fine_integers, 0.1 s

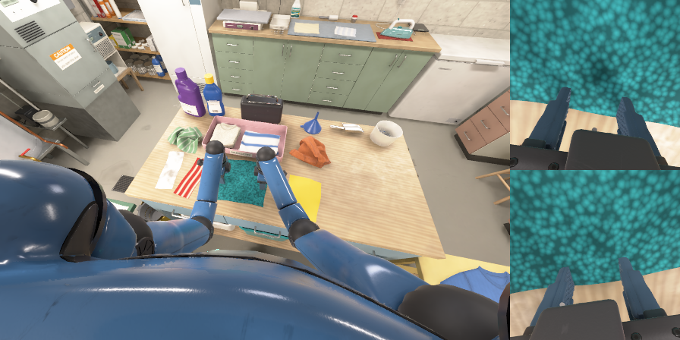R 504 60 27, 0 0 -100, 100 5 0, 54. L 494 268 25, -1 0 -100, -100 -6 1, 56. Base. Camera 98 15 798, 52 11 -85, 21 -98 0
50403,5985,2709,-21606,-22763,-10,5426,49446,26815,2476,22811,-21551,-79,5557,0,0,0

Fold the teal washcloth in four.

50560,6259,1669,-21606,-22761,-6,5426,49465,26821,1649,22820,-21552,-67,5557,-1,5,1
